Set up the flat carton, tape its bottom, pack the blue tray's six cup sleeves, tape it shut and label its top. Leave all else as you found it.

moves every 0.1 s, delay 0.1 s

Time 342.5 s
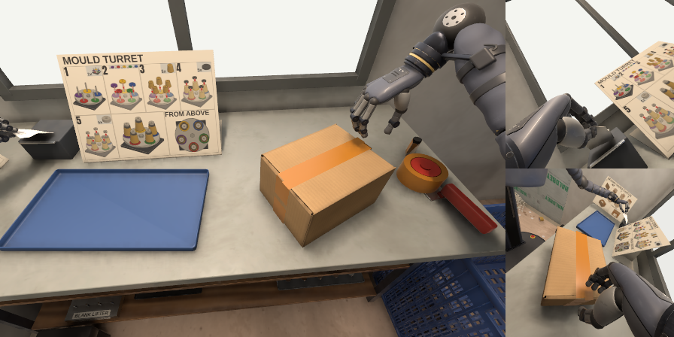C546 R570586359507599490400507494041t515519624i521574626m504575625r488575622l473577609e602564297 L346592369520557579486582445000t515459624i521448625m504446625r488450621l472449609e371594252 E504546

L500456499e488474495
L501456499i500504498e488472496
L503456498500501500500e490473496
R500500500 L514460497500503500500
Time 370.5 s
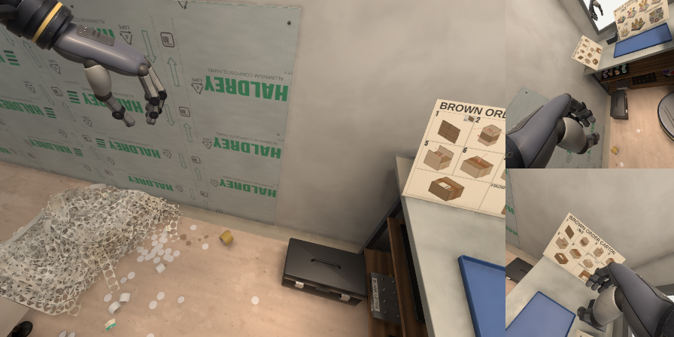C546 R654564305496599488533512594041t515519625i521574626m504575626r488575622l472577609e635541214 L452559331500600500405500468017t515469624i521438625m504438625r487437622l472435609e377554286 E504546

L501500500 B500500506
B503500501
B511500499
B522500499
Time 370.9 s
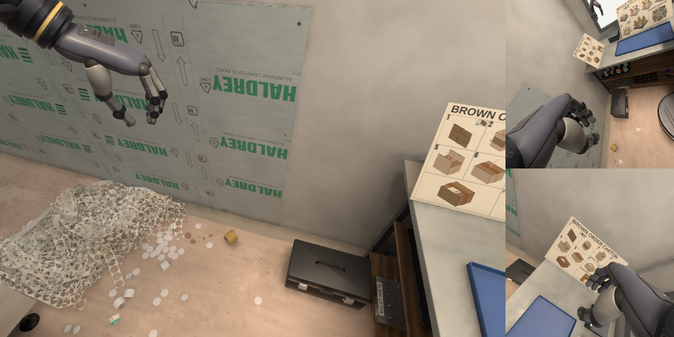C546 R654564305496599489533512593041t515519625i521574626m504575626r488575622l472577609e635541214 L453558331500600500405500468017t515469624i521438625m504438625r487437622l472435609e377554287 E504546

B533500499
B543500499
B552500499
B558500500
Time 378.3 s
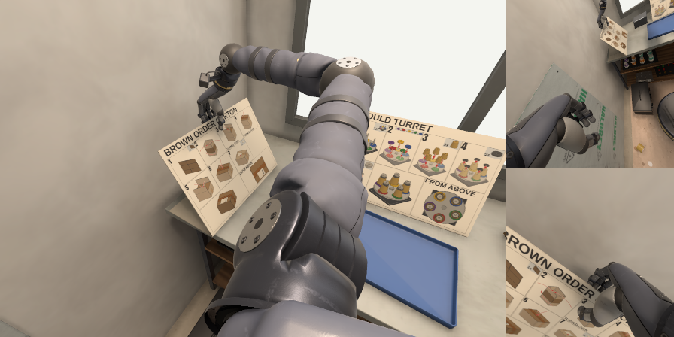C540 R468597420510599494416512553038t516520625i521573626m504573626r488574622l472576609e542543357 L388561206500600500510500400017t515469624i521438625m504438625r487437622l472435609e414557122 E427539

Rt499506500i500494500m500494500r500494500l500496500
Rt500506500i500494500m500494500r500494500l500495500
Rt500506500i500494500m500494500r500494500l500495500
R500500500t500506500i500493500m500494500r500494500l500495500
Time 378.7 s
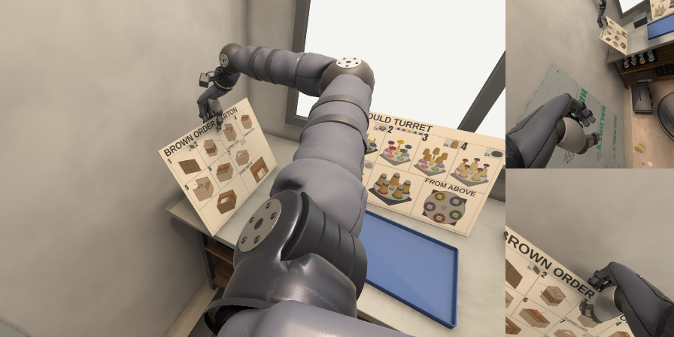C540 R468597420510599494416512553020t515529625i521564626m504564626r488565622l472570609e542543357 L388561206500600500510500400017t515469624i521438625m504438625r487437622l472435609e414557122 E427539

Rt500506500i500493500m500494500r500494500l500494500
Rt500506499i500493499m500494499r500494500l500494500
Rt500506499i500493499m500494499r500494500l500494500
Rt500506500i500498500m500495500r500494500l500494500
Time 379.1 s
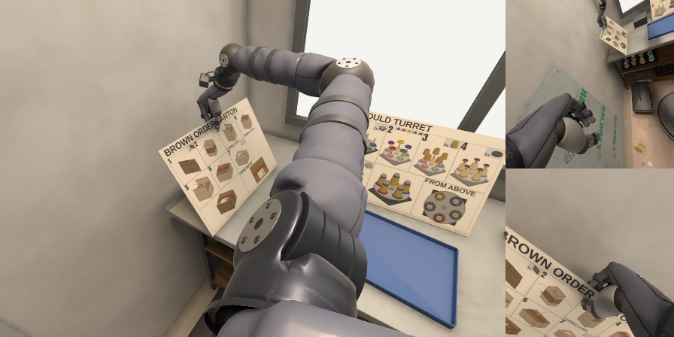C540 R468597420510599494416512553005t515536625i521556626m504557625r488558622l472562609e542543357 L388561206500600500510500400017t515469624i521438625m504438625r487437622l472435609e414557122 E427539

Rt500504500m500495500r500494500l500494500
Rt500504499i500497499m500499500r500498499l501493500
Rt502515494i500491497m500497498r500496498l501497499
Rt503526488i499486494m500495496r500495498l502497499
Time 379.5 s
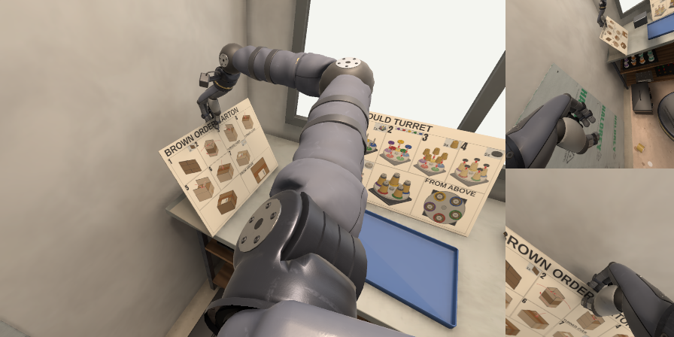C540 R468597420510599494416512553001t515537625i521553625m504553626r487554622l471557610e542543357 L388561206500600500510500400017t515469624i521438625m504438625r487437622l472435609e414557122 E427539

Rt503529486i499486494r501496498l501497499
R500499500i499485494m500493497l501498499
Rr501496498l501497499
hold
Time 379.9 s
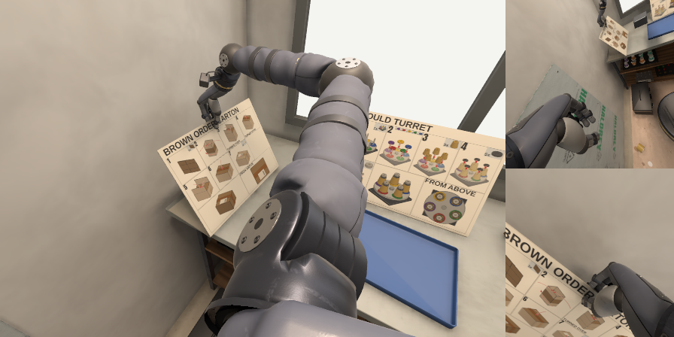C540 R468597420511599493416513553000t515539624i522552625m503552625r488553622l472557610e541543357 L388561206500600500510500400017t515469624i521438625m504438625r487437622l472435609e414557122 E427539

Ri497485493m501494497r500497499l501498499
hold
hold
hold
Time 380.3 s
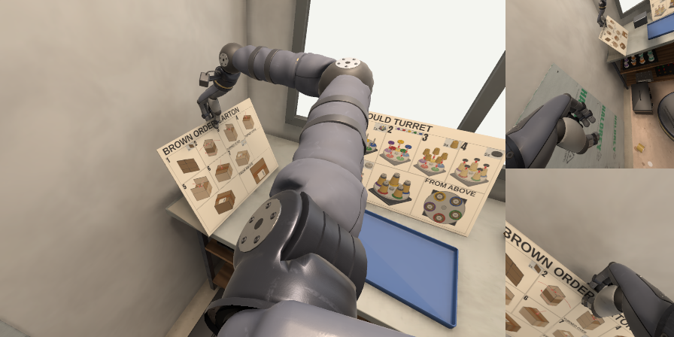C540 R468597420511599493416513553000t515539624i521552625m504552625r487553622l472557609e541543357 L388561206500600500510500400017t515469624i521438625m504438625r487437622l472435609e414557122 E427539

hold
R500501500
hold
hold
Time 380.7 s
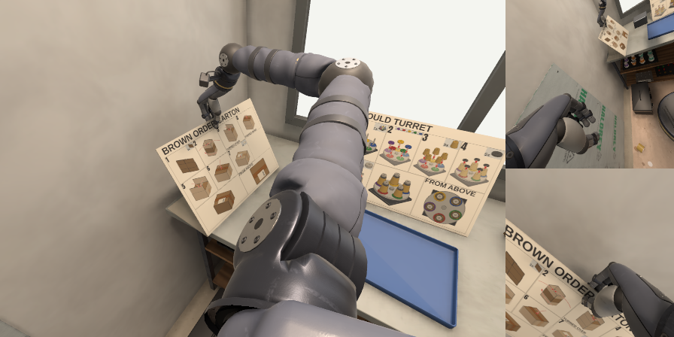C540 R468597420511599493416513553000t515540624i521553625m504552625r487553622l472557609e541544357 L388561206500600500510500400017t515469624i521438625m504438625r487437622l472435609e414557122 E427539

hold
R506497496
R512493493
R514491492
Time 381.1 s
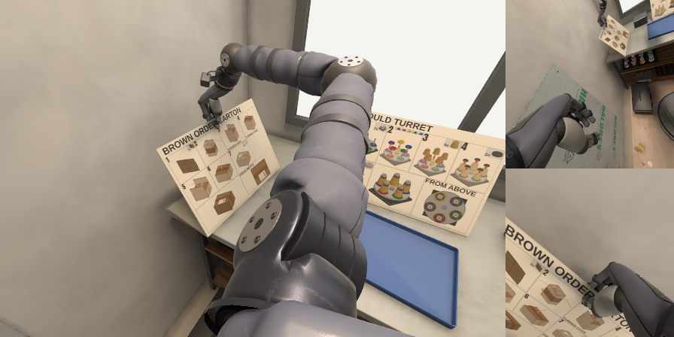C540 R469597419511599493416513553000t515540624i521553625m504552625r487553622l472556609e542542356 L388561206500600500510500400017t515469624i521438625m504438625r487437622l472435609e414557122 E427539

R515490491500499501500
R516490490500498500500
R517488489500497500500
R517484488500497500500
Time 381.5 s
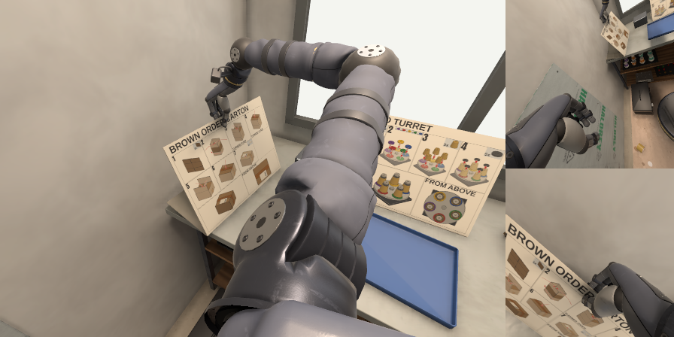C540 R476593414511599493415512551000t515540624i521553625m504552625r487552621l473555609e548537352 L388561206500600500510500400017t515469624i521438625m504438625r487437622l472435609e414557122 E427539

R517479489500497500500
R514472491500497500500
R512468492500497500500e508489490
R513466491500498500500
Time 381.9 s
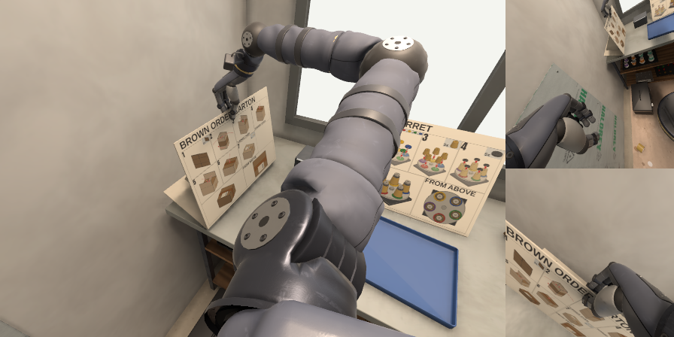C540 R483583410510599494413512547000t515540624i521553625m504552625r488551621l473555609e554533347 L388561206500600500510500400017t515469624i521438625m504438625r487437622l472435609e414557122 E427539

R515465489
R518465486
R519467482
R509475472500501500500t502526488i499483493m501494497
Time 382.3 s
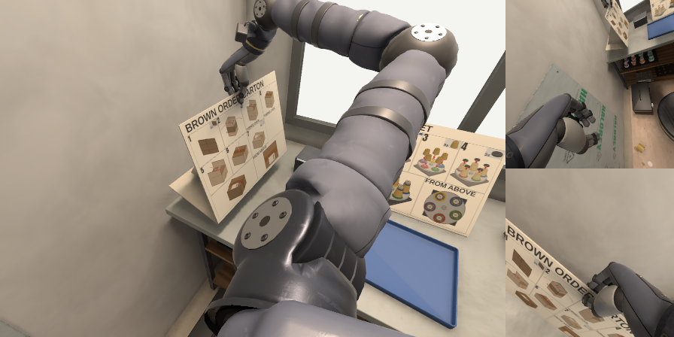C540 R490568405510599495412512546000t515540624i521553625m504552625r488551621l473555609e559528341 L388561206500600500510500400017t515469624i521438625m504438625r487437622l472435609e414557122 E427539

R496485462500503500500e512484478
R487493457499505500500e510482477
R482497455499506500500e509491484
R481499455500505500500e509500490
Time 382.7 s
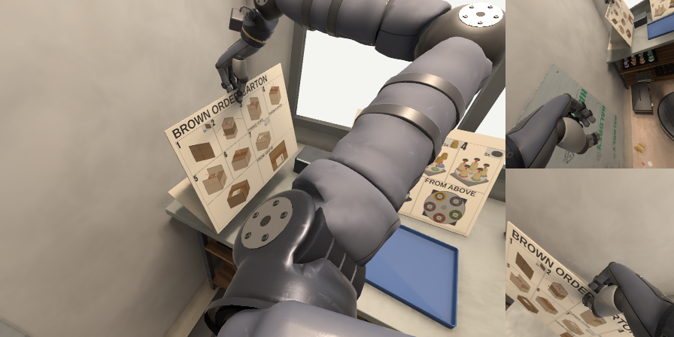C540 R488563388510599494415512551000t514540624i518553626m505552625r488551621l473555609e565522332 L388561206500600500510500400017t515469624i521438625m504438625r487437622l472435609e414557122 E427539

R482500456500505500500e508509497
R482500457499505500500e505513503
R481500456499505500500e501504502
R481499456500505500500e498500503
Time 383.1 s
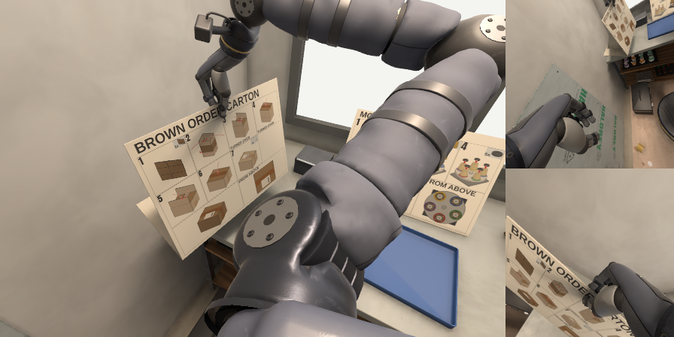C540 R479563368510599493419512557000t515540624i518553626m505552625r488551621l473555609e568524329 L388561206500600500510500400017t515469624i521438625m504438625r487437622l472435609e414557122 E427539

R481499455500505500500e495500506
R482499456499505500500e492493505
R483500458499505500500
R486500467499504500500
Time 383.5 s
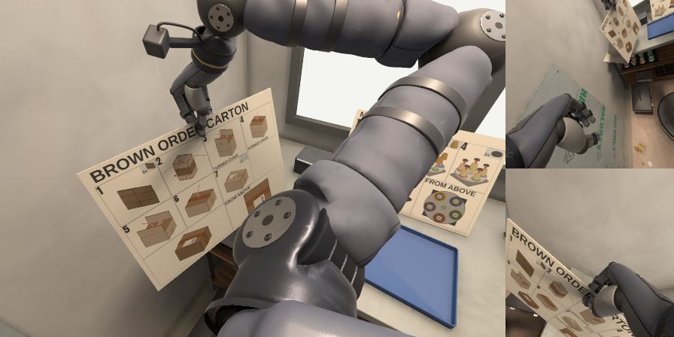C540 R471563349509599493424512563000t515540624i518553626m505552625r488551621l473555609e566523331 L388561206500600500510500400017t515469624i521438625m504438625r487437622l472435609e414557122 E427539

R491499477499503500500i502482492
R496499488
hold
R500499501t502526488r500500501
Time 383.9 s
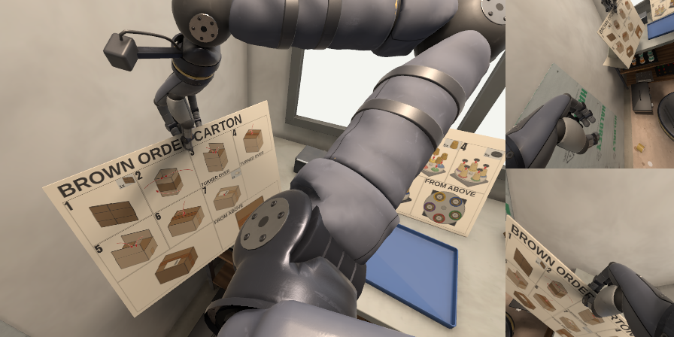C539 R468563340509599492426512566000t515540624i518553626m505552625r488551621l473555609e563518331 L388562206500600500510500400017t515469624i521438625m504438625r487437622l472435609e414557122 E427539

hold
hold
R500499499r500498499
R500498499
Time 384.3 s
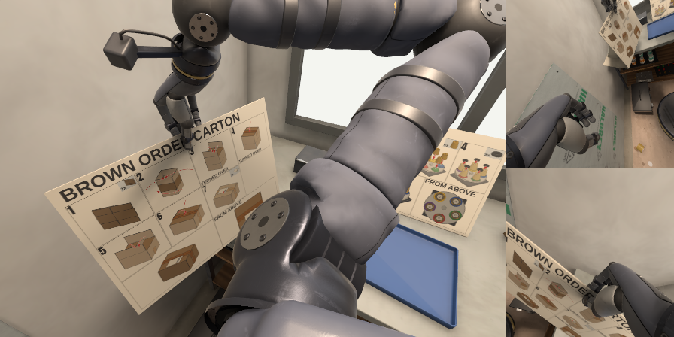C540 R468563341509599492426512566000t514540624i518553626m505552625r487552622l473555609e563518331 L388561206500600500510500400017t515469624i521438625m504438625r487437622l472435609e414557122 E427539

R500498499
hold
hold
B500500498
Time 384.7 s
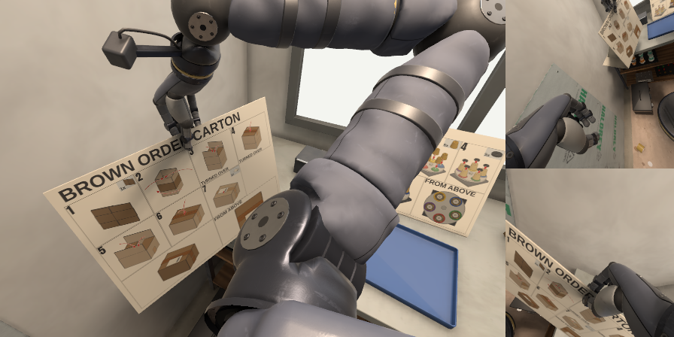C540 R468563340509599491426512566000t514540624i518553626m505552625r487551622l473555609e563518331 L388561206500600500510500400017t515469624i521438625m504438625r487437622l472435609e414557122 E427539

B500500494
B499500487
B499500480
B499500473
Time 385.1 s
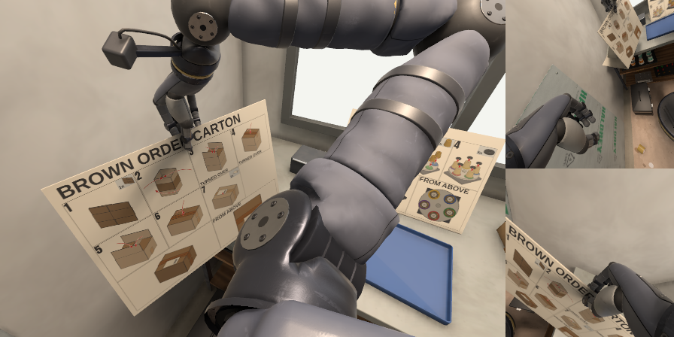C540 R468563340509599492426512566000t514540624i518553626m505552625r487551622l473555609e562518332 L388562206500600500510500400017t515469624i521438625m504438625r487437622l472435609e415557121 E427539

R501499500 B499500466
R501499500 L500500501 B498500460
B498500455
B498500450
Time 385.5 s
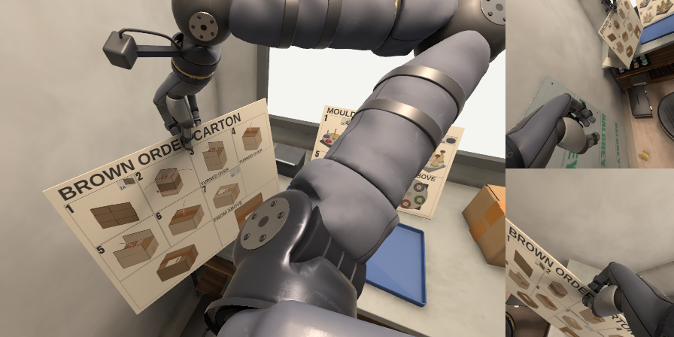C540 R468563340509599492426512566000t514540624i518553626m505552625r487551622l473555609e561518332 L388562206500600500510500400017t515469624i521438625m504438625r487437622l472435609e416557120 E427539

R501499500 B497500444
B497500439
B497500434
R501499500 B497500431
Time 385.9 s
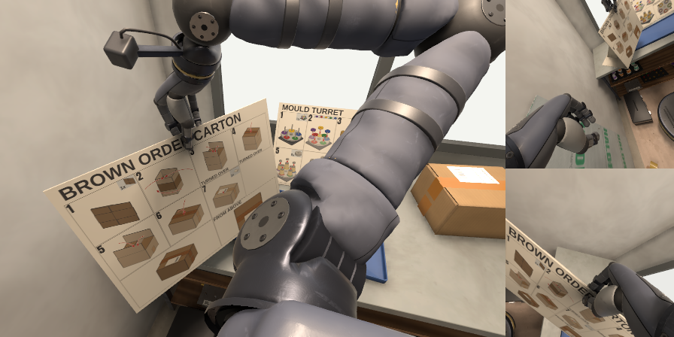C540 R468563340509599491426512566000t514540624i518553626m505552625r487551622l473555609e560518332 L388562206500600500510500400017t515469624i521438625m504438625r487437622l472435609e416557120 E427539

L500500501 B497500427
R501499500501501500500t502525488i501481491 B497500424
B496500421
R499499497500500500500 B496500419
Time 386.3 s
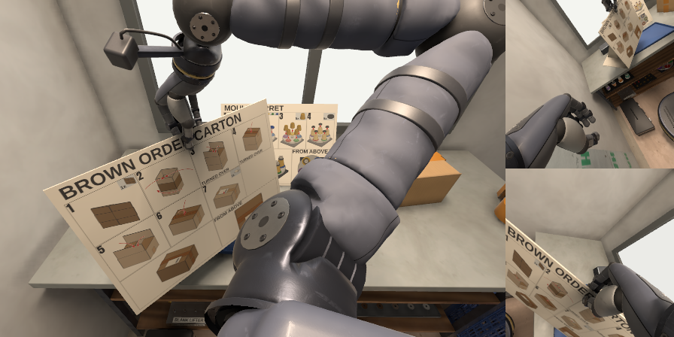C540 R468563340509599492426512567000t515540624i520552626m505552625r487551622l473555609e559518331 L388561206500600500509500400017t515469624i521438625m504438625r487437622l472435609e416557118 E427539

Ri499483492 B496500418
B497500417
Rt501526488i498485493 B496500417
Ri496488495 B496500417
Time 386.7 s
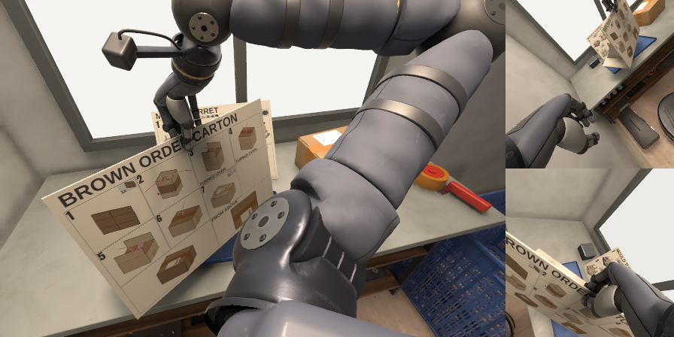C539 R468563340509599492426512567000t516539624i525551625m505552625r487552622l473555609e559518333 L388562206500600500510500400017t515469624i521438625m504438625r487437622l472435609e417557120 E427539

B496500417
B497500418
Ri496486493r501496498 B497500421
B496500424
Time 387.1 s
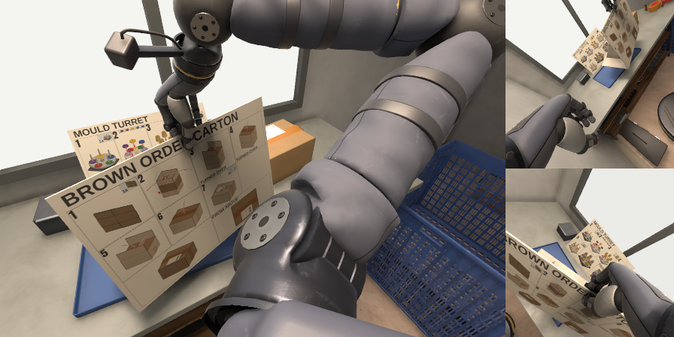C540 R468563340509599491426512566000t516540624i524552626m505552625r487552622l473555609e560518331 L388561206500600500509500400017t515469624i521438625m504438625r487437622l472435609e417557119 E427539

B496500427
B497500430
B497500434
B497500439
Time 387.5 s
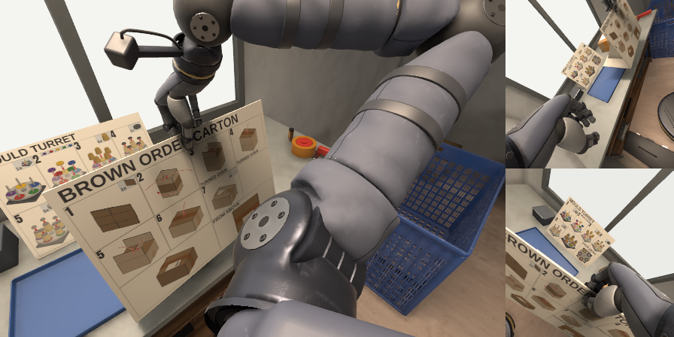C540 R468563340509599492426512566000t516540624i524552625m505552625r487552622l473555609e560518332 L388561206500600500510500400017t515469624i521438625m504438625r487437622l472435609e416557120 E427539

L500500498 B497500444
B498500449
R499499499 B498500455
Rt501526488i495485493 L500500499 B498500461
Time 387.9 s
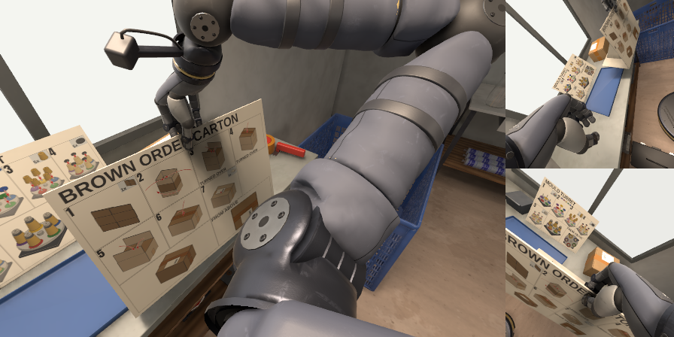C540 R468563341509599492426512566000t516540624i524552625m505552625r487552622l473555609e561518332 L388561206500600500510500400017t515469624i521438625m504438625r487437622l472435609e415557121 E427539

B498500467
Ri498483492m500494497 B499500473
Rt504525489i503481492r500499500 B499500479
B500500485
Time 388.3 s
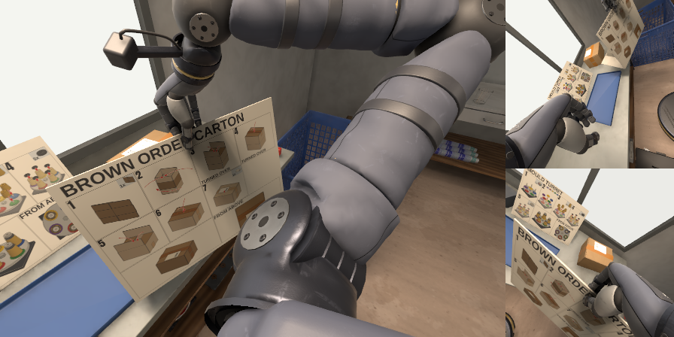C540 R468563340509599492426512566000t514540624i519553626m504552625r488550621l473555609e562518331 L388561206500600500510500400017t515469624i521438625m504438625r487437622l472435609e414557121 E427539

R499499499 L500500499 B500500492
Rt502526488i499483492r500498499
hold
hold
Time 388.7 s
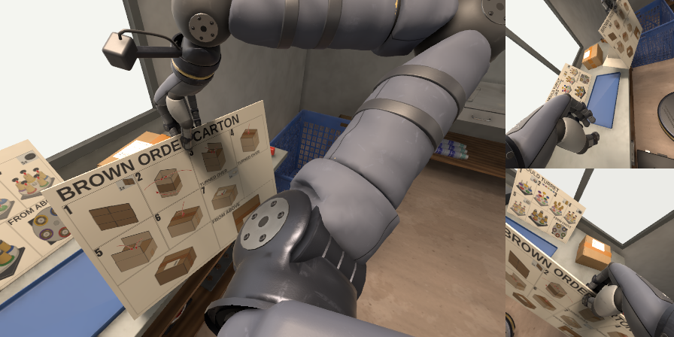C540 R468563340509599492426512566000t516540624i523552626m504552625r487552622l473555609e563518331 L388562206500600500510500400017t515469624i521438625m504438625r487437622l472435609e414557122 E427539

Ri496485493r501497499
hold
hold
R500502515500498500500i498483492
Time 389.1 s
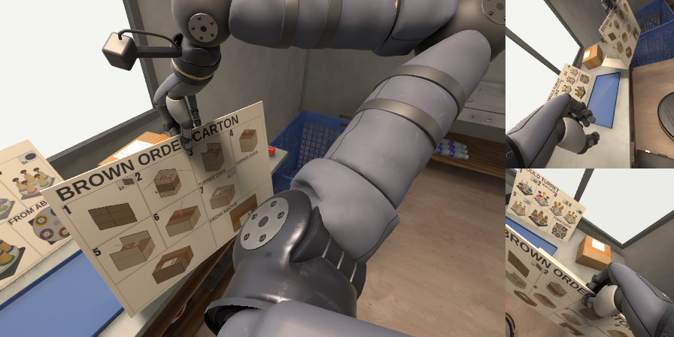C540 R468563340509599492426512566000t516540624i522552626m504552625r487552622l473555609e563518331 L388561206500600500510500400017t515469624i521438625m504438625r487437622l472435609e414557122 E427539

R500504530500496500500
R501506539500494500500
R501507541500494500500
R500506541501494500500
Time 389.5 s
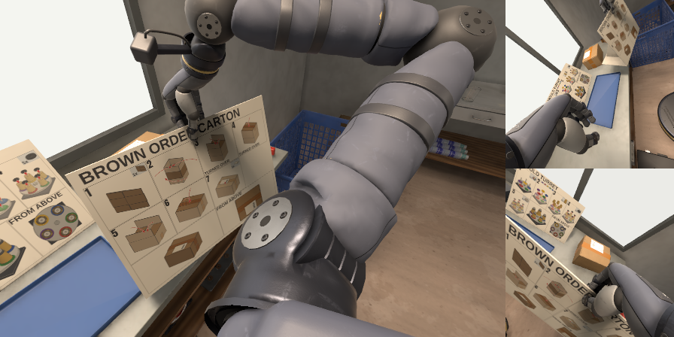C540 R468566354509599492422512561000t515540624i520552626m504552625r488551622l473555609e563523334 L388561206500600500510500400017t515469624i521438625m504438625r487437622l472435609e414557122 E427539

R500505540501494500500
R500505540501494500500
R501506540500494500500
R501506541500494500500
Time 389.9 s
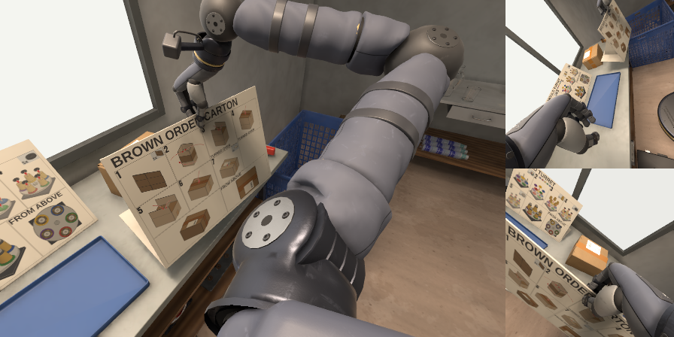C540 R468568372510599493417512554000t515540624i520552626m504552625r488551622l473555609e561529340 L388562206500600500510500400017t515469624i521438625m504438625r487437622l472435609e414557122 E427539

R500507541501494500500
R500511536501495500500
R500515530501496500500
R500520519501497500500
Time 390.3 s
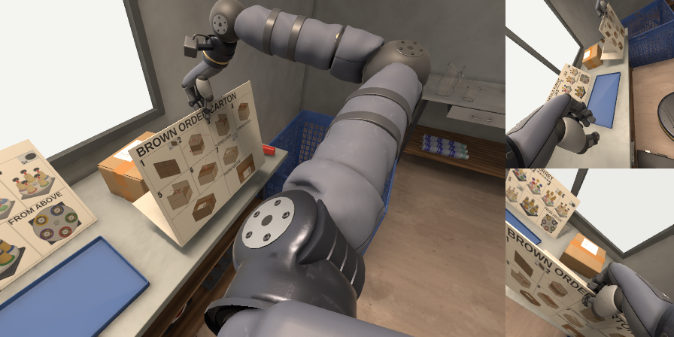C540 R468573389511599494412512546000t515540624i520552626m504552625r488551622l473555609e556534346 L388561206500600500510500400017t515469624i521438625m504438625r487437622l472435609e414557122 E427539

R500525508
R501526501
R500525499
R498519500
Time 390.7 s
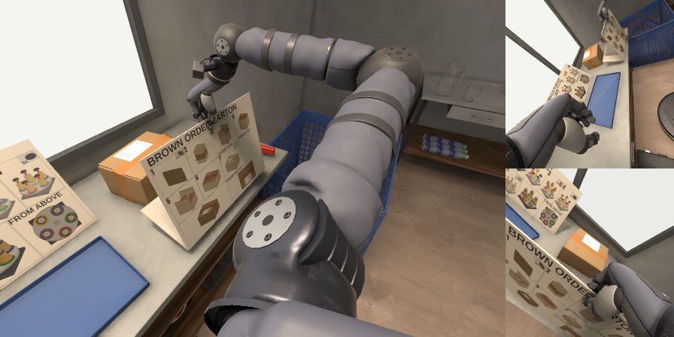C540 R468585393511599494411512545000t515540624i520552626m504552625r488551622l473555609e555537348 L388561206500600500510500400017t515469624i521438625m504438625r487437622l472435609e414557122 E427539

R495512502
R490508505
R485507507
R482506509
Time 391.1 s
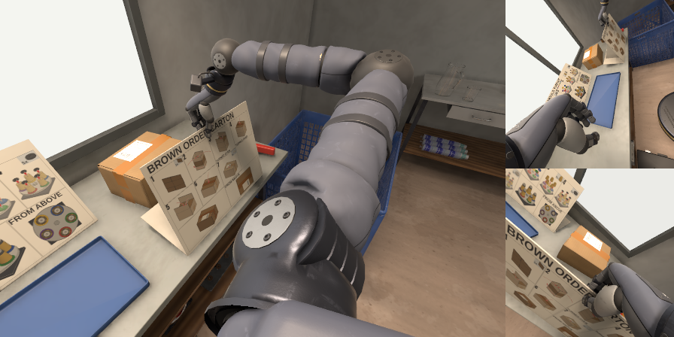C540 R465591395511599495411512545000t515540624i520552626m504552625r488551622l473555609e553539350 L388561206500600500510500400017t515469624i521438625m504438625r487437622l472435609e414557122 E427539

R482506509
R483507509
R483507508
R485508507
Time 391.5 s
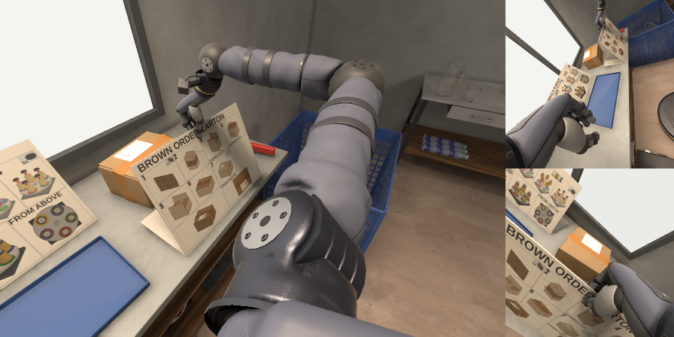C540 R457594399511599494411512545000t515540624i520552626m504552625r488552622l473555609e546544355 L388562206500600500510500400017t515469624i521438625m504438625r487437622l472435609e414557122 E427539

R486507507
R488507506t502525489i500482491m500495497r500496498
R490507505
R495504503
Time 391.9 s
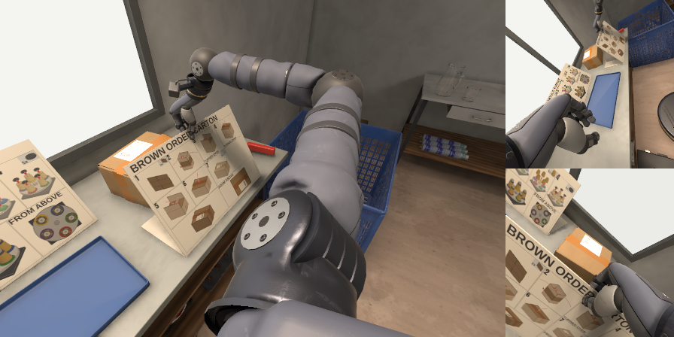C540 R451597402511599494411513545000t515540624i519553625m504552625r487552622l473556609e540549359 L388562206500600500510500400017t515469624i521438625m504438625r487437622l472435609e414557122 E427539

hold
hold
R500501499t501519492i501485493m500496498r501497499
Rt500506498i501495498m500499499r500499500l500499500
